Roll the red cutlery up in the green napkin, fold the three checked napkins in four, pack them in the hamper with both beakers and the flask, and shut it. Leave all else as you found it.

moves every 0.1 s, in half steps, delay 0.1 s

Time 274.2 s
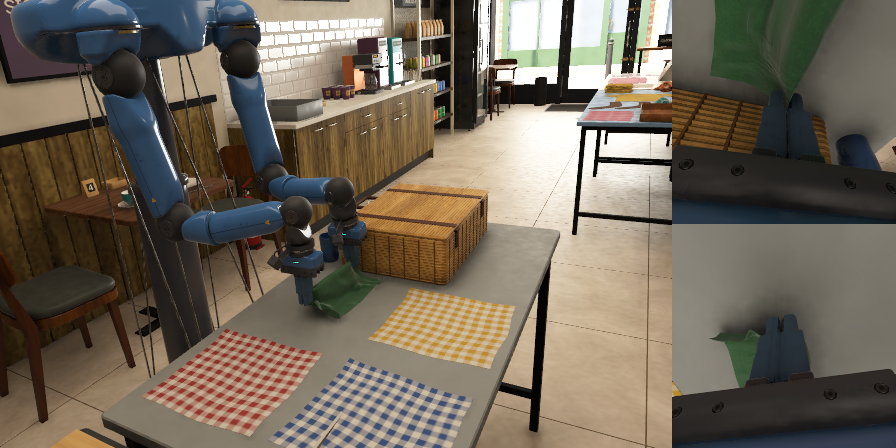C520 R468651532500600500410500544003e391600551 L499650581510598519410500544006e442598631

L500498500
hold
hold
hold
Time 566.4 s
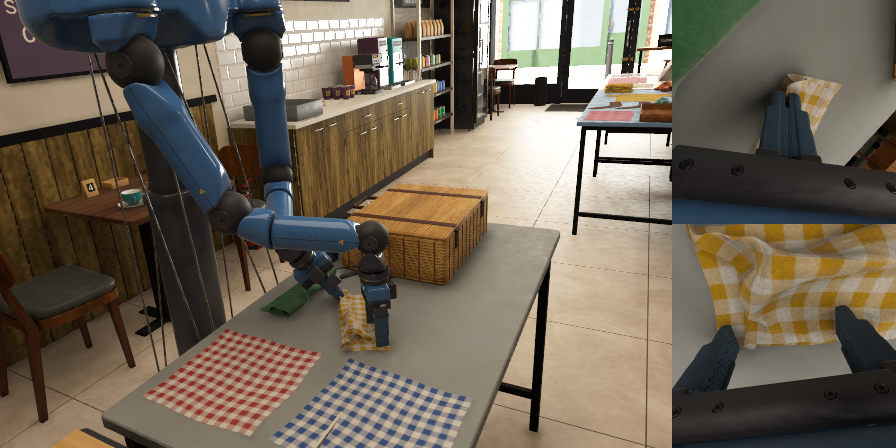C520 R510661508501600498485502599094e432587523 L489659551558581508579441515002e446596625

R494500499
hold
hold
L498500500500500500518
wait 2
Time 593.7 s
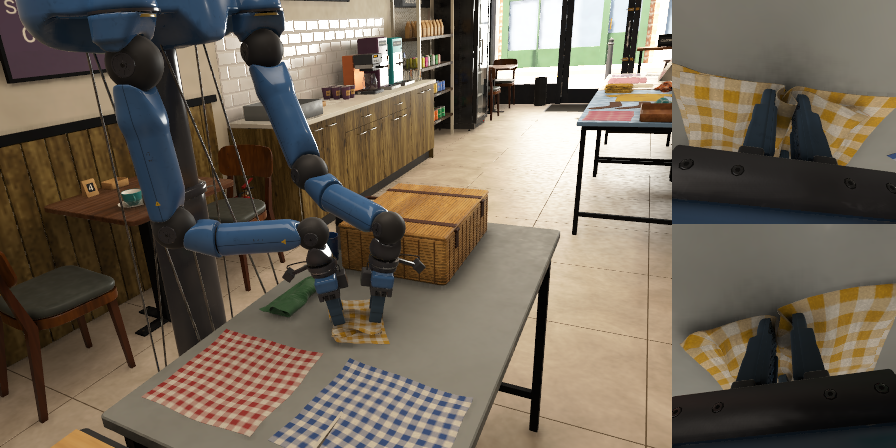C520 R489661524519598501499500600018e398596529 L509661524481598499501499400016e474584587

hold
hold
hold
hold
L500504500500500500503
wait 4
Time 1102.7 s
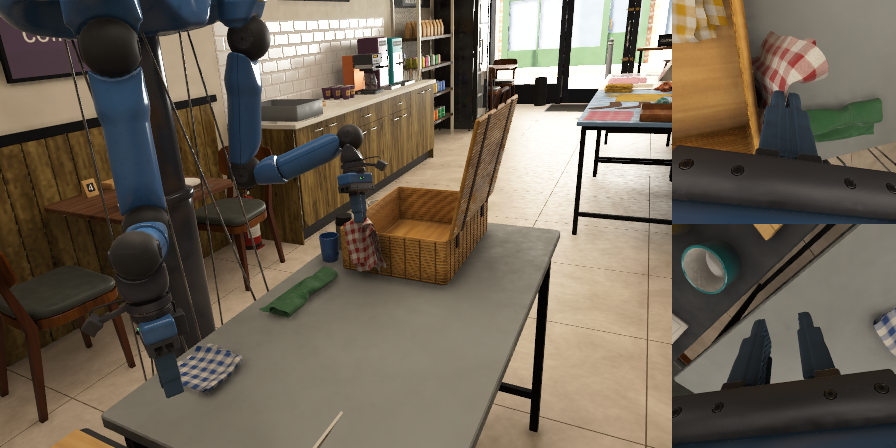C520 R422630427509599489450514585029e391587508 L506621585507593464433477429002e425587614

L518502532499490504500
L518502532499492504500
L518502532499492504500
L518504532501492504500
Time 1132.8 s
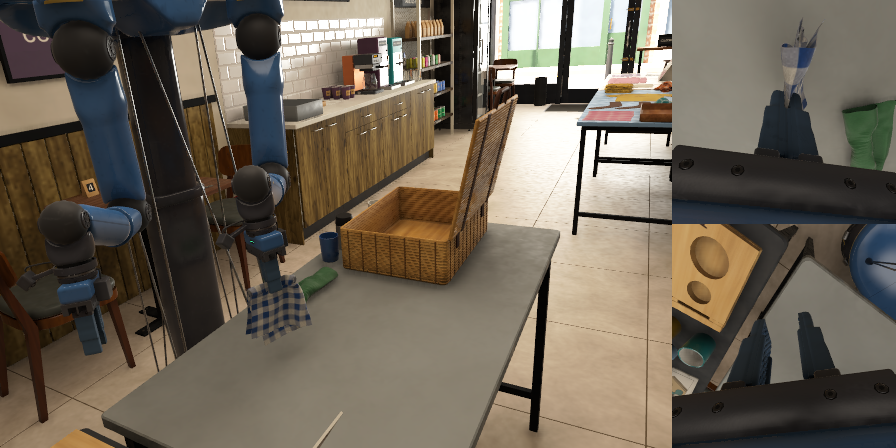C520 R382623449506599487476514596029e371587533 L458623498509599494448510585003e449585579

L538490524501518494500
L525494518501512496500
L512496509
hold
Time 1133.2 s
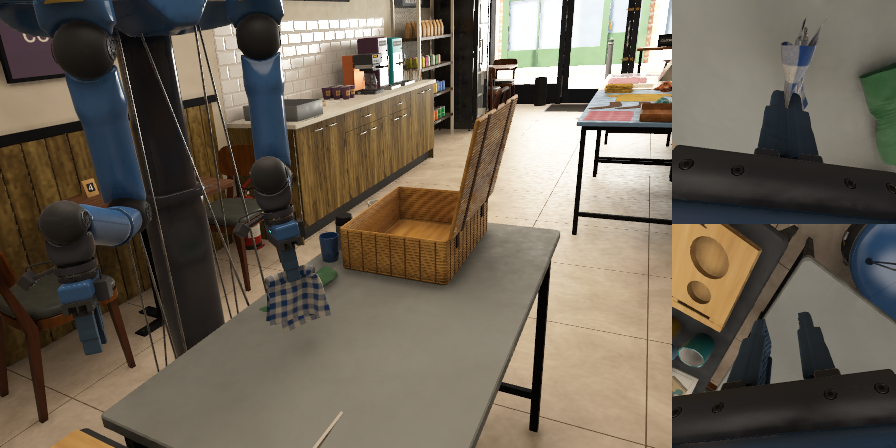C520 R382623449506599487476514596029e371587533 L467621504512599493461511591003e451586584

L498500500
hold
hold
hold
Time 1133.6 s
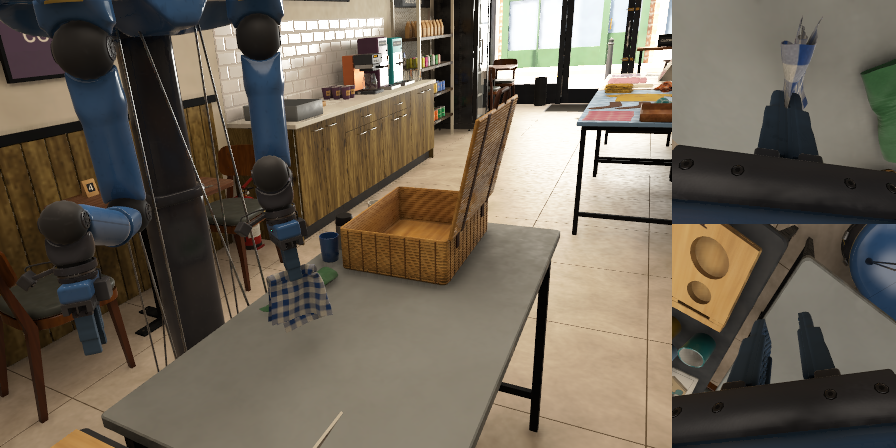C520 R382623449506599487476514596029e371587533 L467621504512599494461511592003e451586584

hold
hold
hold
L510498508500506498500
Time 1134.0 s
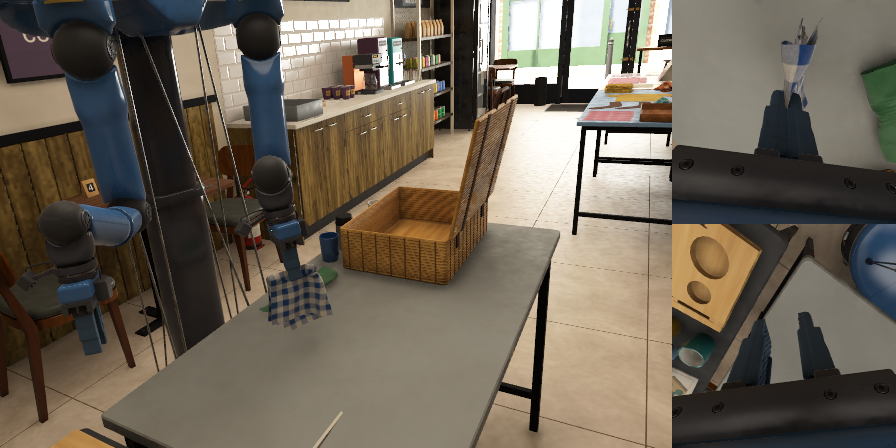C520 R382623449506599487476514596029e371587533 L467621504512599494461511592003e451586584

L523498519500510498500
L536496532501514496500
L547494541503518495500
L552494544503520495500
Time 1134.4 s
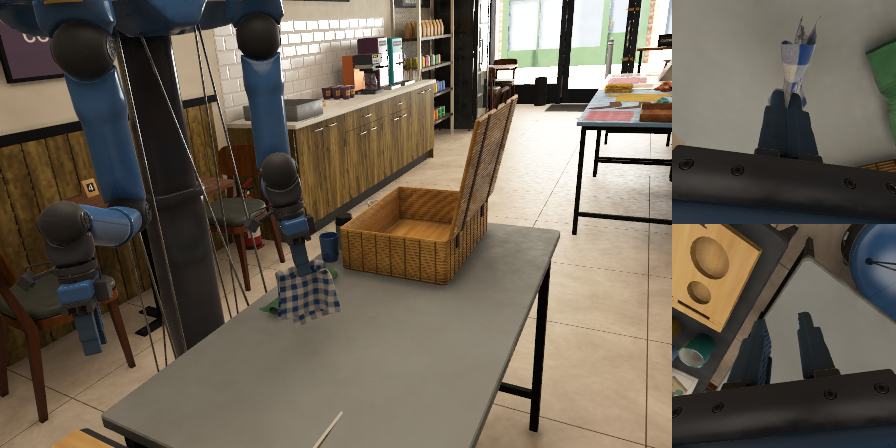C520 R382623449506599487476514596029e371587533 L473620509514599493470511595003e451587587

L554492544503522495500
L556492547506522493500
L556494547506522493500
L554494546503522495500
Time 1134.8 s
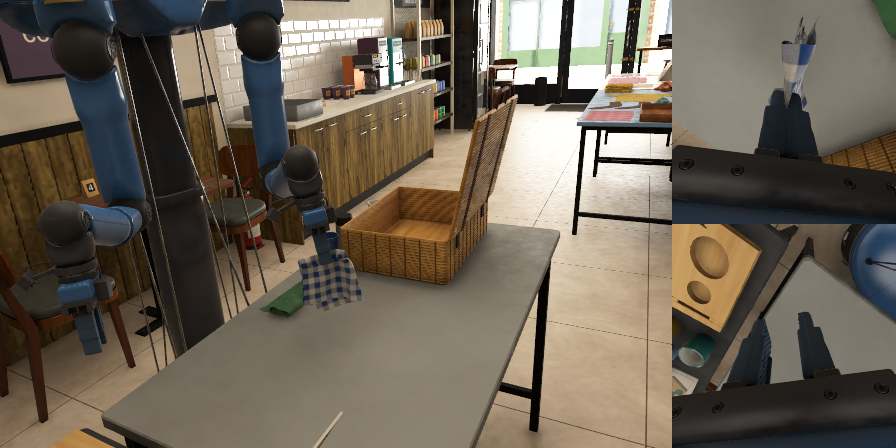C520 R382623449506599487476514596029e371587533 L487619521517598493489509599003e450588595

L554494546503522495500
L556494547504522493500
L556492547504522493500
L552492546505520495500
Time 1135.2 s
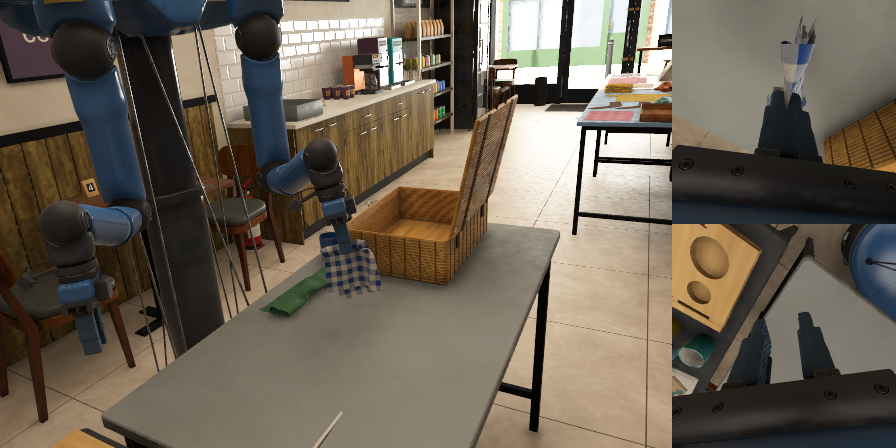C520 R382623449506599487476514596029e371587533 L498618530519598492504507600003e449588599

L550494543505520495500
L547494541505518495500
L545494540505518495500
L543494540505516497500
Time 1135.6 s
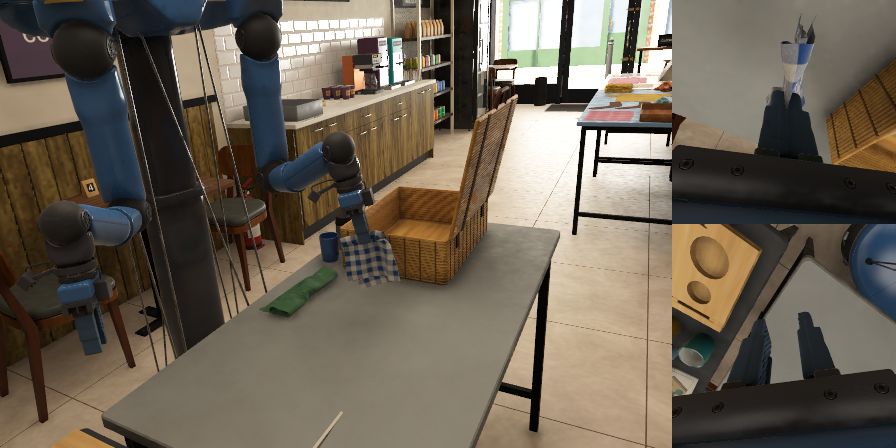C520 R382623449506599487476514596029e371587533 L510616540522597493520503598003e448588600

L539494539505514497500
L539494537505514497500
L539494537505514497500
L537494536505514497500
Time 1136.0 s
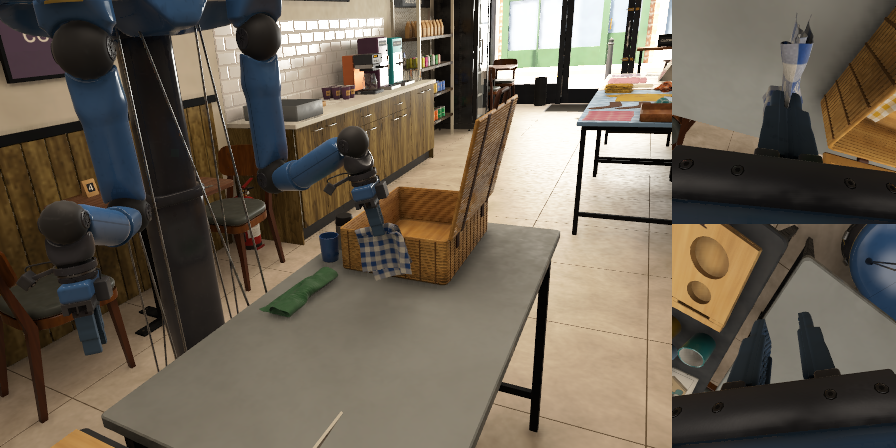C520 R382623449506599487476514596029e371587533 L518615548522597493530500595003e448588600

L537494536505514497500
L537496538505512497500
L533496538505510497500
L529496535505508497500
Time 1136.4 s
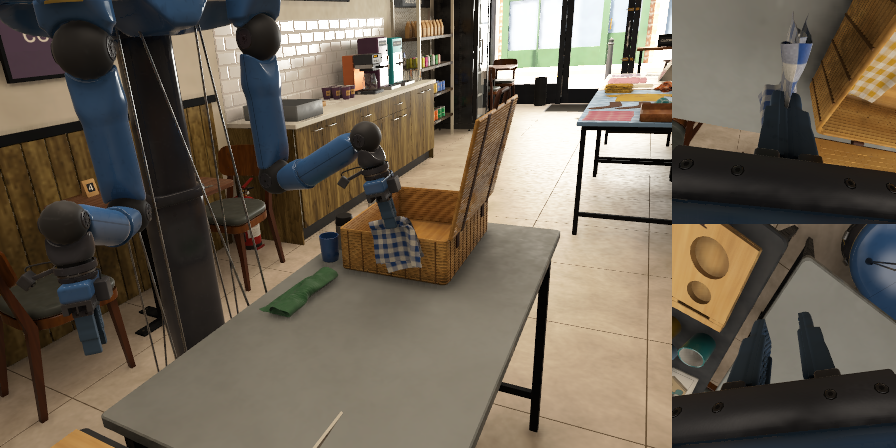C520 R382623449506599487476514596029e371587533 L526614556524597494539496592003e449588599

L529498535502508498500
L527498534502506498500
L524498534502504498500
L522498533
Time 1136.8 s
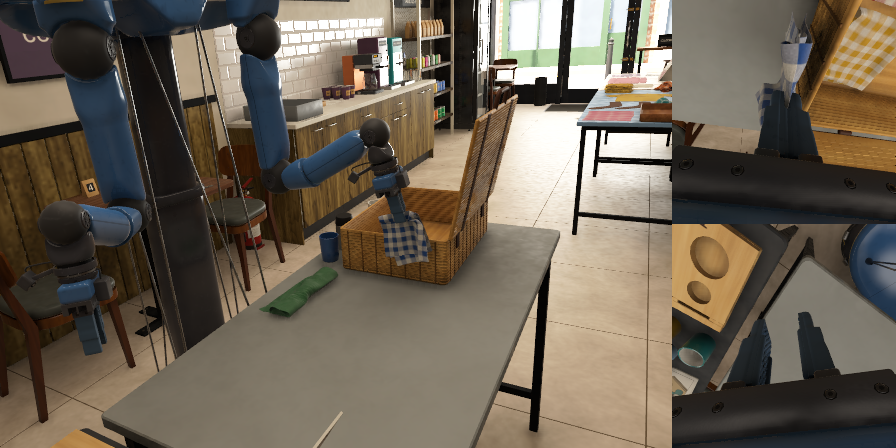C520 R382623449506599487476514596029e371587533 L532614564525597495544494590003e451588598

L520498531502502500500
L518498530
L518500530502500498500
L518500530502500498500
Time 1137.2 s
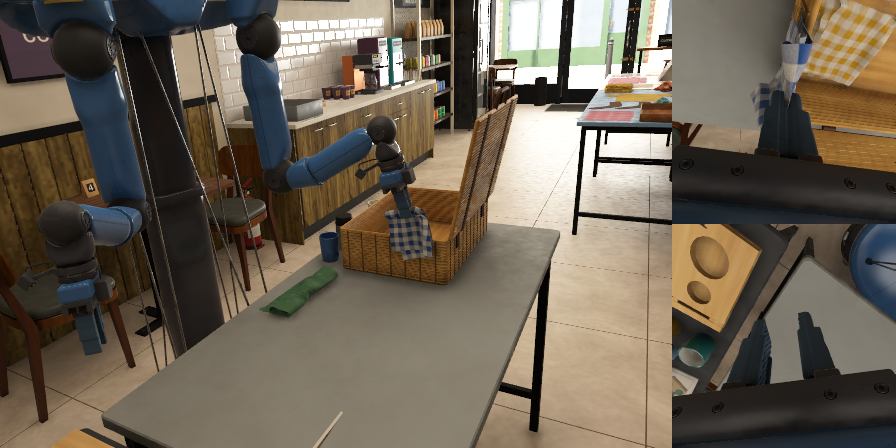C520 R382623449506599487476514596029e371587533 L537614571524597495545493589003e453588598

L518500530
L518500530502502500500
L518498530
L518498530502500500500
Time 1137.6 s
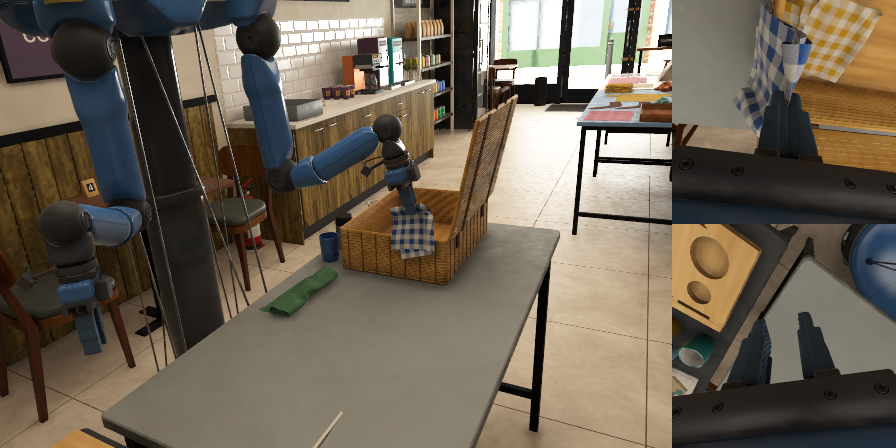C520 R382623449506599487476514596029e371587533 L541614578525597496546492589003e455588598

L518500530
L520500533502502498500
L520500533
L520500533504500501500
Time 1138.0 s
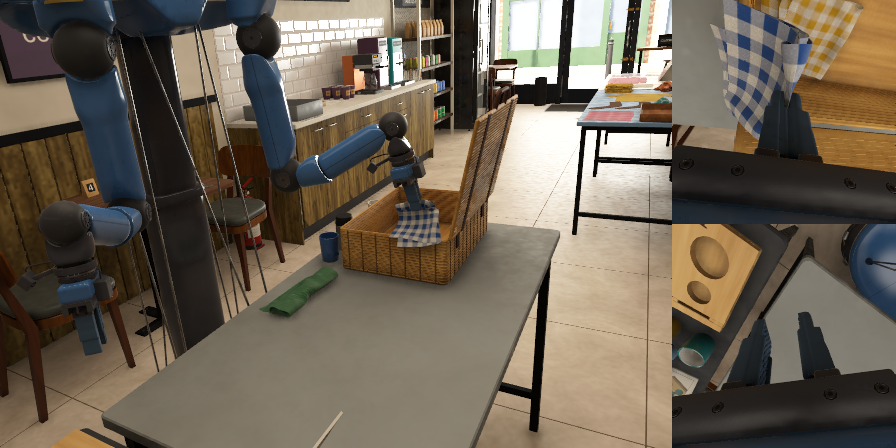C520 R382623449506599487476514596029e371587533 L545614585525597497546491588003e457587598

L519500535
L521500537504500501500
L523502538
L523504538504500501500
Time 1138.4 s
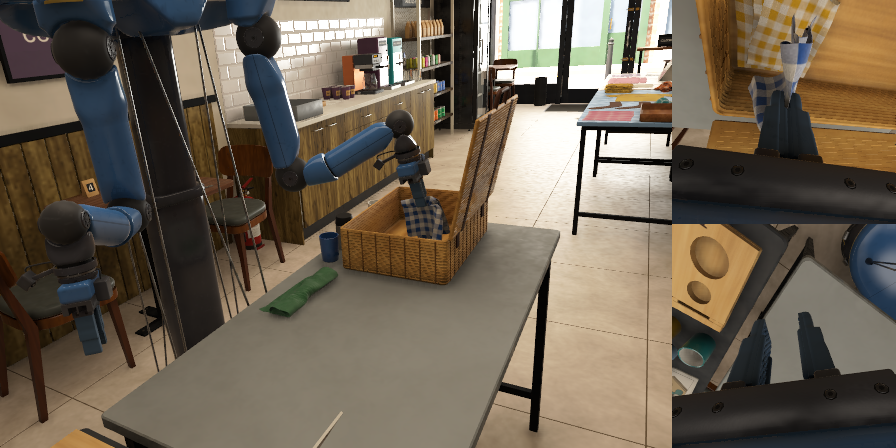C520 R382623449506599487476514596029e371587533 L550614592524597499546489588003e461587598

L524502540504500501500
L524502542504500501500
L523502544506500501500
L523504544506500501500
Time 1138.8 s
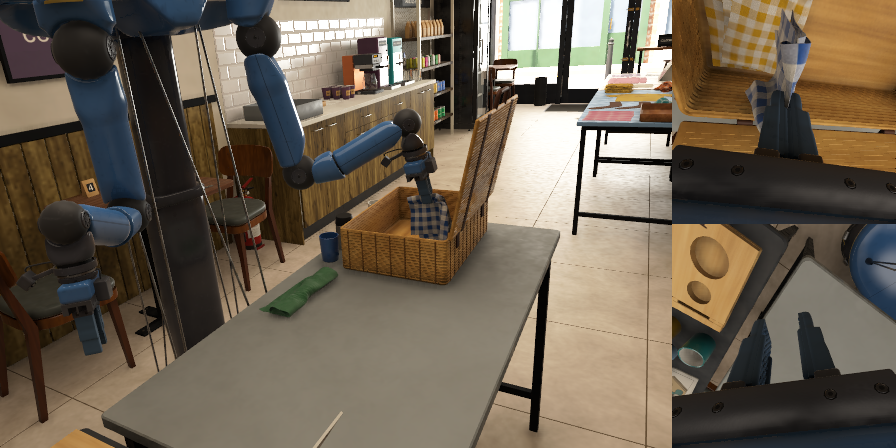C520 R382623449506599487476514596029e371587533 L556615603523597503546487588003e468586600

L524504542504500501500
L524504542504498501500
L523504544506498501500
L524504542505500503500
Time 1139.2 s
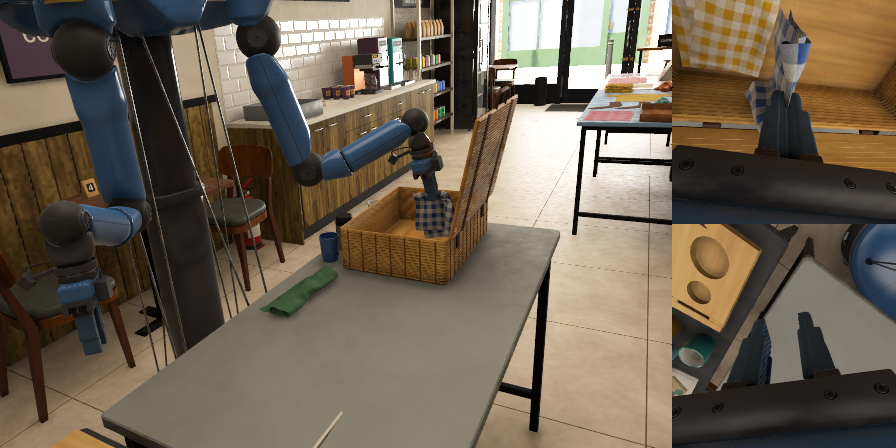C520 R382623449506599487476514596029e371587533 L561616611522597505546485588003e472585601

L524504542505500503500
L523504544506500501500
L523504544504500501500
L524504542504500501500
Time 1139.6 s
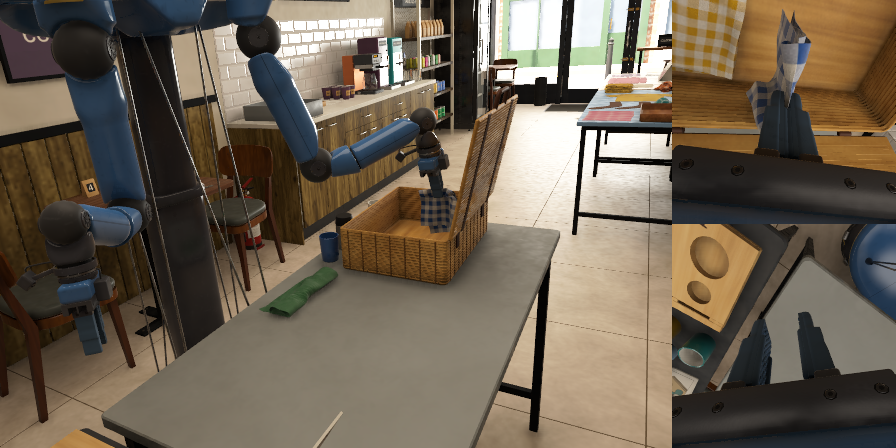C520 R382623449506599487476514596029e371587533 L566617621520598509546482587003e478583604

L526504542504500501500
L523506544506500501500
L523506544506500501500
L524506542503500503500
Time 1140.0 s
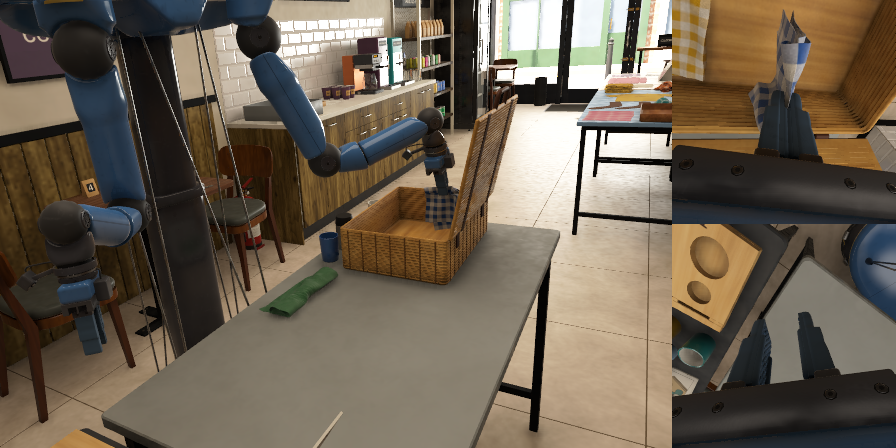C520 R382623449506599487476514596029e371587533 L571619630519597512546480586003e484580607

L522506541503500503500
L524504542504500501500
L523504544504498501500
L523506544506500501500
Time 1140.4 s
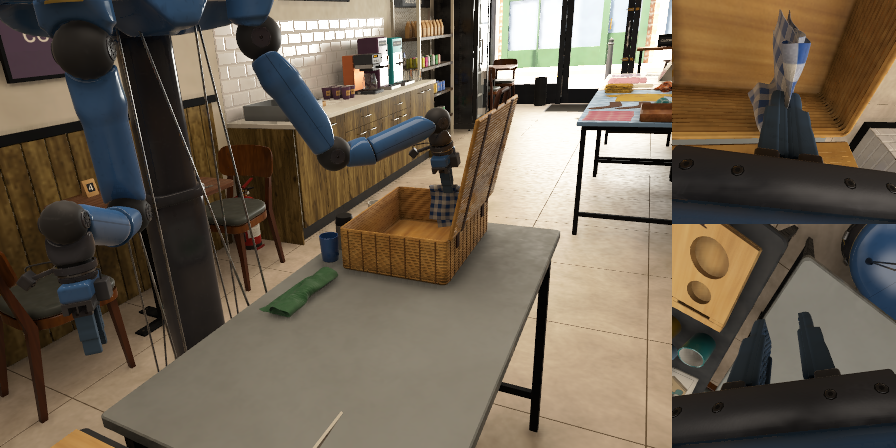C520 R382623449506599487476514596029e371587533 L577620640517597515546479586003e490577610

L521506543506500501500
L521504543504500501500
L522504539504500501500
L520504533504500501500
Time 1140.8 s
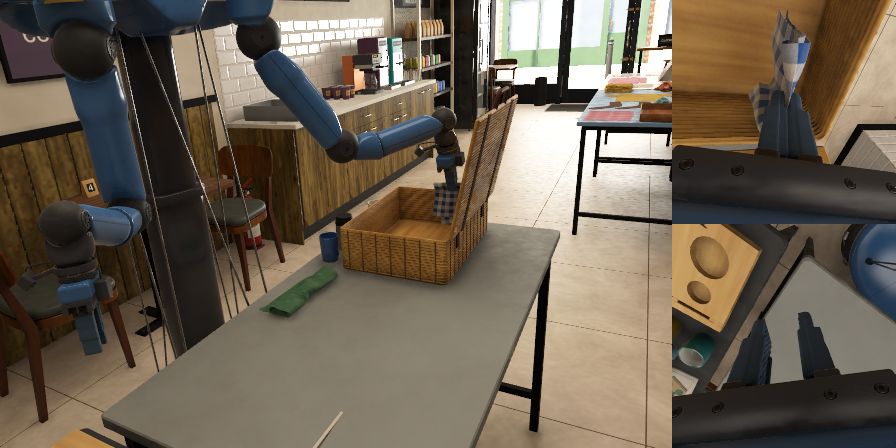C520 R382623449506599487476514596029e371587533 L582621649516597518546477585003e496573614

L515502526
L507502514502500500500
hold
hold
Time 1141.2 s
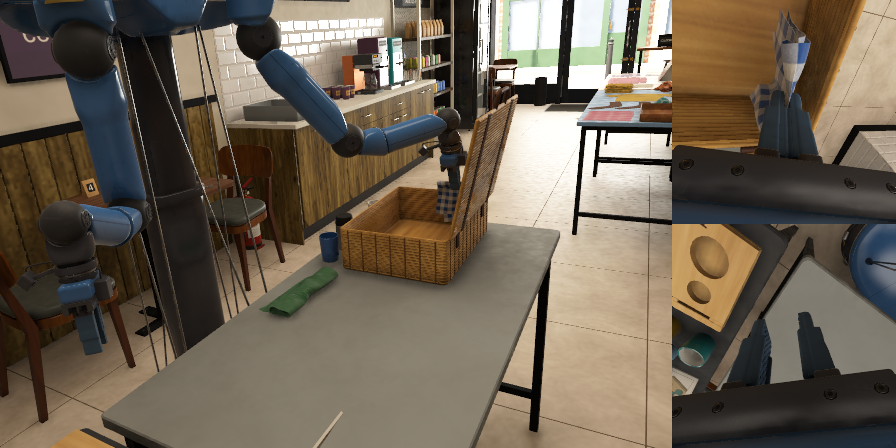C520 R382623449506599487476514596029e371587533 L585622654515597520546475585003e500570617

L498498500
hold
hold
hold
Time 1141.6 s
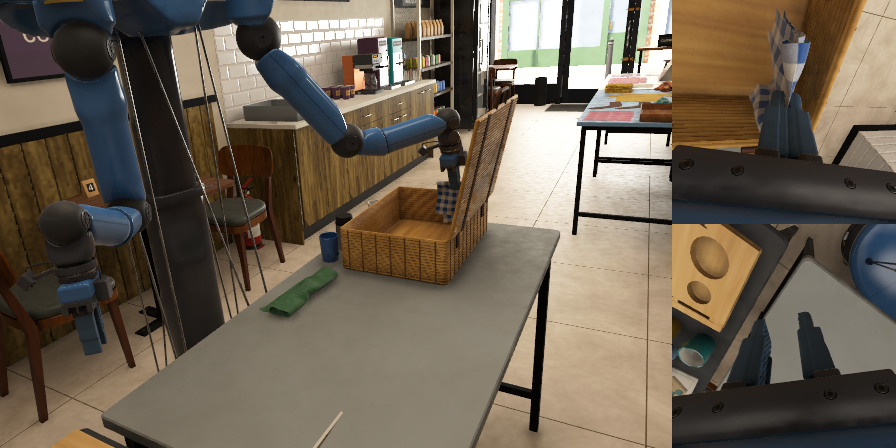C520 R382623449506599487476514596029e371587533 L584622654515597520546475585003e500570617

hold
hold
hold
hold
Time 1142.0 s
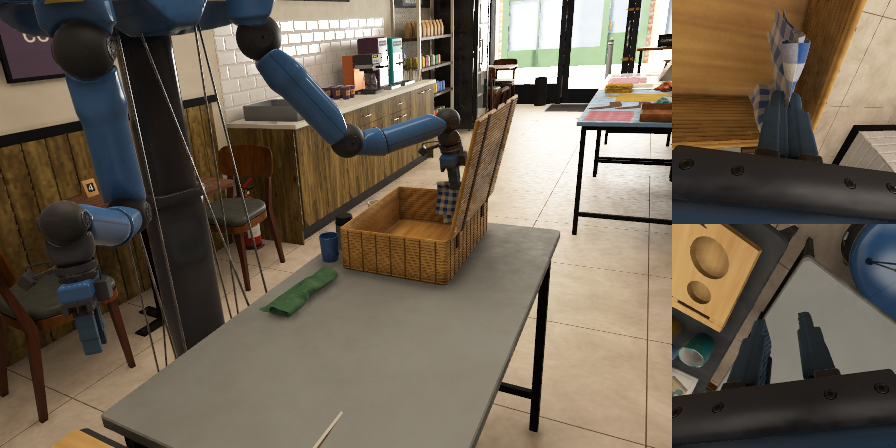C520 R382623449506599487476514596029e371587533 L584622654515597520546475585003e500570617

hold
hold
L499508496
L495516493502500502500
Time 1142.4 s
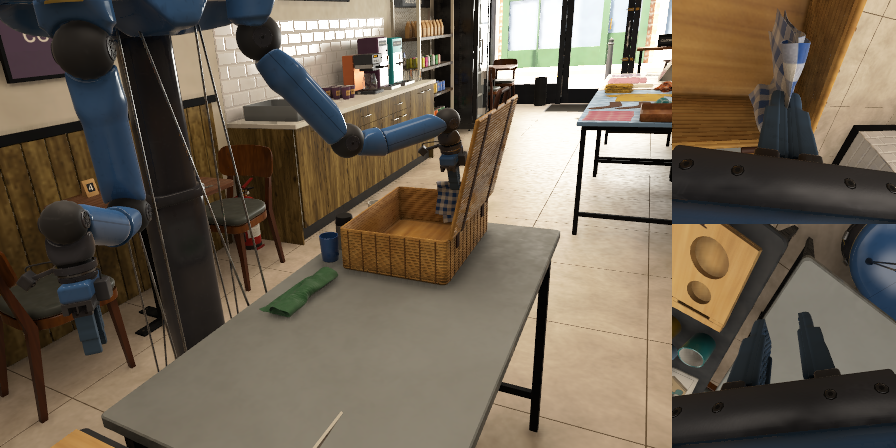C520 R382623449506599487476514596029e371587533 L585622654515597520546475585003e500570617

L494518491
L494518489502500500500
L492518488504500499500
L490516488
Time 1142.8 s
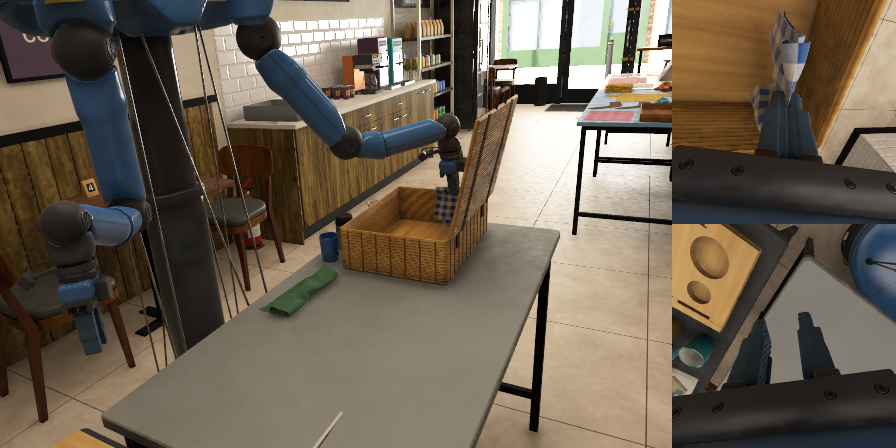C520 R382623449506599487476514596029e371587533 L583627651514597521546475585003e499571615

L489514485502500500500
L491510484502500500500
L491510484502500498500
L489512483502500498500
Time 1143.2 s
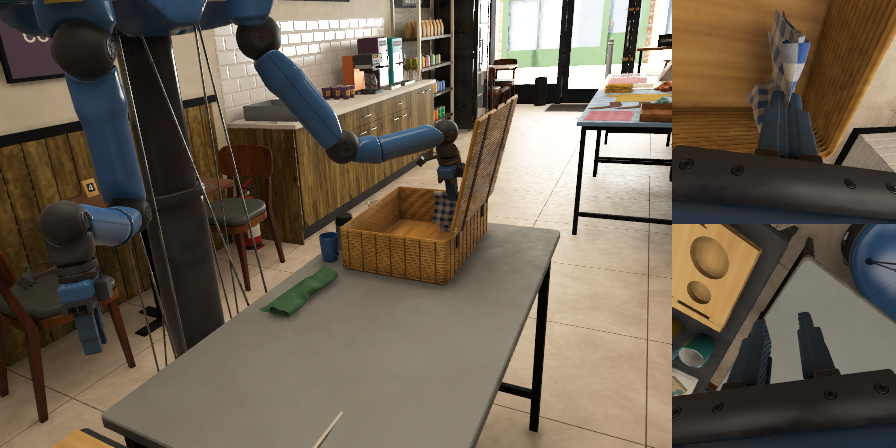C520 R382623449506599487476514596029e371587533 L581630648515596523546472584003e495574612

L489512483504500501500
L492510482
L490512481502500498500
L489512483502500498500
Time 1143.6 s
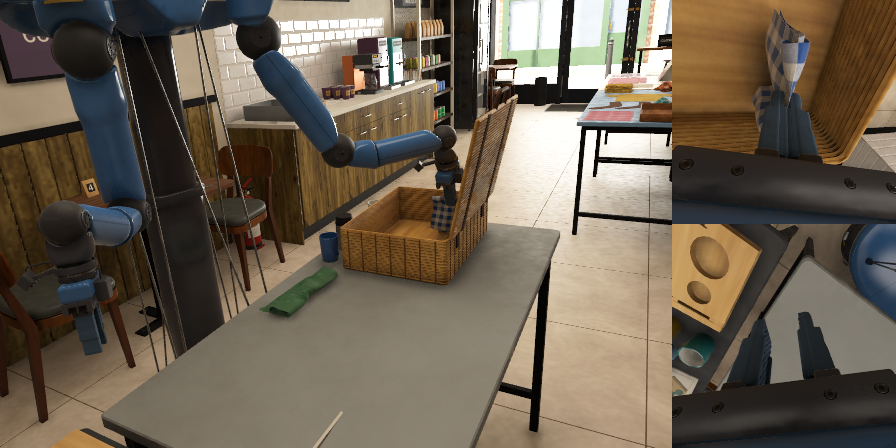C520 R382623449506599487476514596029e371587533 L579632644514596525546471584003e493575611

L491512484502502498500
L491512484502502498500
L491512486504500499500
L491514486
